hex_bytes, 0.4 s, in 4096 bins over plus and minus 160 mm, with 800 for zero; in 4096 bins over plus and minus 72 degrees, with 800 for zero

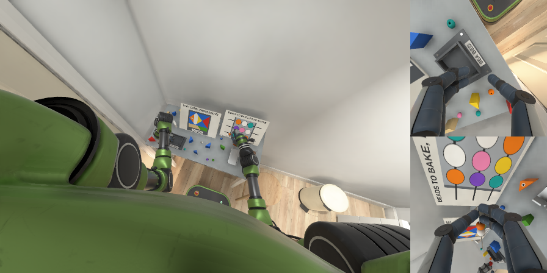R 190 809 413, -18 64 75, 9 77 -64, 0, tips 0 -8 146, 12 8 147, -12 8 147. L -264 882 399, 11 99 3, -86 11 -50, 32, tips 0 25 146, 12 -24 147, -12 -24 147. Base. Camera 957, 0 90 44, 100 0 0

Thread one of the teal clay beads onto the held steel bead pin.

800800800800800800FF78008008008008008008008008007E38477FE7CC7F8827BEA800800800800800800800800800800800800
